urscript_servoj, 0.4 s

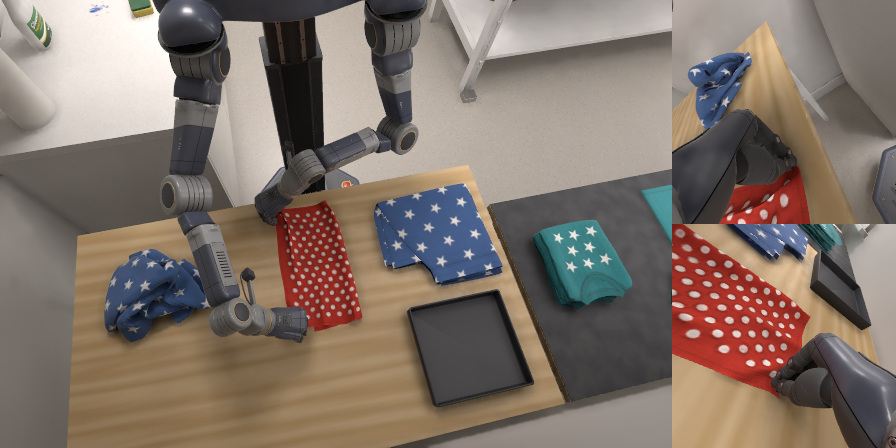R joints 23 55 -54 40 79 -74 -81, 589 -141 815, 0 0 -100, 14 99 0, 0, tips 14 48 124, 22 49 125, 4 47 125, -13 47 121, -28 49 109. L joints 9 18 -74 97 29 -66 -18, 263 -144 816, 0 0 -100, -9 100 0, 0, tips 12 -46 124, 21 -46 124, 3 -49 126, -12 -47 122, -28 -49 109. Torso joints 609. Base. Camera 781 -87 1852, -39 10 -92, 22 97 1
servoj([0.3948, 0.9565, -0.9440, 0.7023, 1.3733, -1.2881, -1.4072]) # right
rq_move(255) # right
set_thumb([0.014, 0.048, 0.124]) # right
set_index([0.022, 0.049, 0.125]) # right
set_middle([0.004, 0.047, 0.125]) # right
set_ring([-0.013, 0.047, 0.121]) # right
set_little([-0.028, 0.049, 0.109]) # right
servoj([0.1586, 0.3168, -1.2966, 1.6991, 0.4984, -1.1541, -0.3145]) # left
rq_move(255) # left
set_thumb([0.012, -0.046, 0.124]) # left
set_index([0.021, -0.046, 0.124]) # left
set_middle([0.003, -0.049, 0.126]) # left
set_ring([-0.012, -0.047, 0.122]) # left
set_little([-0.028, -0.049, 0.109]) # left
set_torso([0.609])
set_base([0.000, 0.000, 0.0000])

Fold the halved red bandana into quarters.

servoj([0.4044, 0.9568, -0.9466, 0.7321, 1.3640, -1.2991, -1.3835]) # right
set_thumb([0.020, 0.086, 0.100]) # right
set_index([0.018, 0.025, 0.112]) # right
set_middle([0.006, 0.035, 0.118]) # right
set_little([-0.028, 0.050, 0.109]) # right
servoj([0.1625, 0.3196, -1.2935, 1.7195, 0.5000, -1.1766, -0.3096]) # left
set_thumb([0.021, -0.085, 0.100]) # left
set_index([0.018, -0.026, 0.113]) # left
set_middle([0.005, -0.035, 0.119]) # left
set_little([-0.027, -0.049, 0.110]) # left
set_base([0.000, 0.000, -0.0002])
